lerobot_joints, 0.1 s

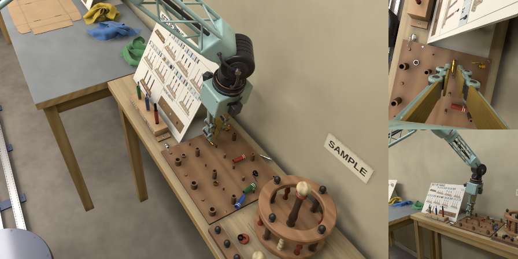R joints 20 55 79 15 53 56, 894 -236 60, -2 23 -97, 100 8 0, 17. Torso joints 144. Camera 453 -895 869, 35 61 -71, 87 -49 0
{"j1.pos": 19.7, "j2.pos": 54.6, "j3.pos": 79.3, "j4.pos": 15.1, "j5.pos": 52.7, "j6.pos": 55.8, "grip.pos": 9, "t1.pos": 143.8}

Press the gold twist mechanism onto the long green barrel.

{"j1.pos": 19.7, "j2.pos": 55.0, "j3.pos": 79.6, "j4.pos": 15.2, "j5.pos": 51.9, "j6.pos": 55.6, "grip.pos": 9, "t1.pos": 143.7}
